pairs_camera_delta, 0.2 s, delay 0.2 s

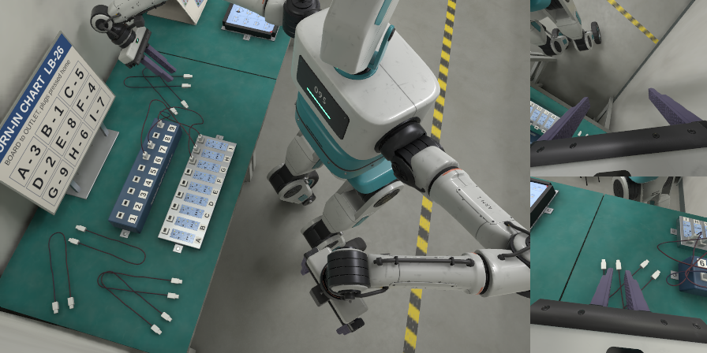R -310 -334 1392, 59 44 68, -18 89 -42, 25. L 125 257 902, -2 42 91, 50 79 -36, 128. Base. Camera 1183, 2 -42 -91

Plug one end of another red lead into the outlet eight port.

R: position x=+3 y=+7 z=+15 rotation rx=+0.1 ry=-0.1 rz=+0.0 | L: position x=+1 y=+0 z=+0 | base forward=+0 left=+0 turn_left=+0.0
